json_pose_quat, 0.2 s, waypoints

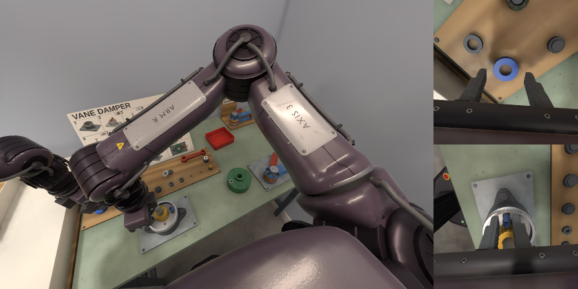R 351 92 91, 0 4 -100, 100 -7 0, 19. L 503 272 44, 0 -1 -100, -70 -72 1, 57. Base. Camera 128 -33 571, 62 -30 -72, -44 -90 0
{"right": {"position": [0.351, 0.092, 0.091], "rotation": [0.013, -0.732, -0.681, -0.015], "gripper": 0.019}, "left": {"position": [0.503, 0.272, 0.044], "rotation": [0.003, 0.926, -0.377, 0.000], "gripper": 0.057}, "base": [0.000, 0.000, 0.000]}

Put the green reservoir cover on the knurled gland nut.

{"right": {"position": [0.352, 0.093, 0.116]}}
